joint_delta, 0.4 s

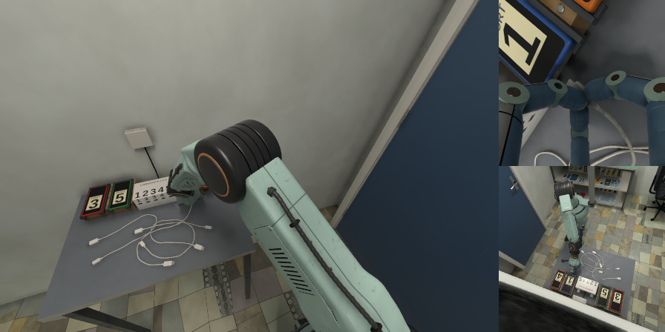R joints -27 44 90 -51 19 -109, 597 257 48, 48 1 -88, -88 -2 -48, 5, tips 0 -4 129, 13 4 132, -13 5 132. Torso joints 279. Base. Camera 50 184 713, 68 -23 -70, -32 -95 0

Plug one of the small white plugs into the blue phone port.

R505510478528505468495t500500500i492498495m508498495
